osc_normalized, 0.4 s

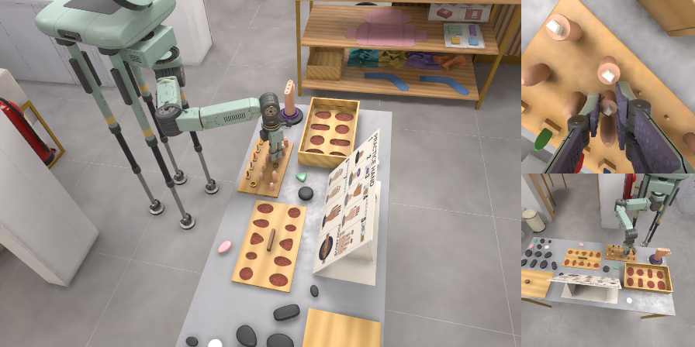R 768 -117 41, 1 1 -100, 80 -60 0, 16. Base. Camera 1274 -1027 1125, -36 55 -75, 89 44 -10

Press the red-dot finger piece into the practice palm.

[0.001, -0.001, 0.110, 0.000, 0.000, 0.000, 1.00, 0.000, 0.000, 0.000]
